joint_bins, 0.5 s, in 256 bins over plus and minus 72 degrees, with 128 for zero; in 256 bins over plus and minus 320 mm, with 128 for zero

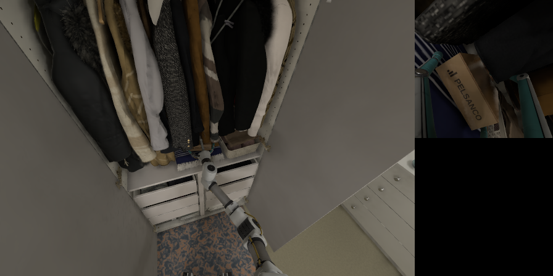R joints 46 4 -48 62 -39 -25 134, 895 58 135, 97 25 -8, 25 -83 50, 156, tips 0 -112 193, 19 11 199, -104 60 189. Torso joints 392. Base. Head 0 46. Camera 74 -4 1002, 70 0 -72, 0 -100 0

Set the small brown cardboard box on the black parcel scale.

128 128 128 128 128 128 128 174 128 138 131 128 128 128 136 123 132 128 128 128 128 128 128
